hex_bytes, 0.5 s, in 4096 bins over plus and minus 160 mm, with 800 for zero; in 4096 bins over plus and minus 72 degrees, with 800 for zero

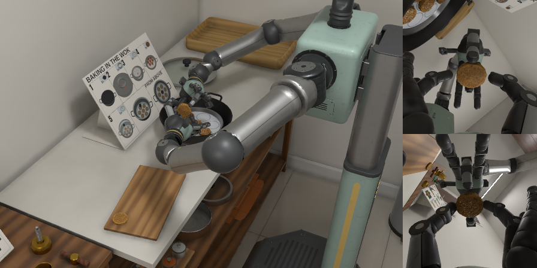R -43 942 1434, -19 1 -98, 69 -71 -14, 42, tips 0 -31 145, 23 91 138, 0 29 147, -23 91 138. L -45 944 1424, 19 0 98, -70 -70 14, 54, tips 0 38 133, 23 -90 138, 0 -34 134, -23 -91 139. Base. Camera 1150, 1 59 81, 100 -1 0

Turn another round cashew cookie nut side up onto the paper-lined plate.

80B7F575C8148157FCC8080080080080080080080080080080080080080D7F67518098097FB8C68007E47F18007C07C580080E8018007A27AE800800800
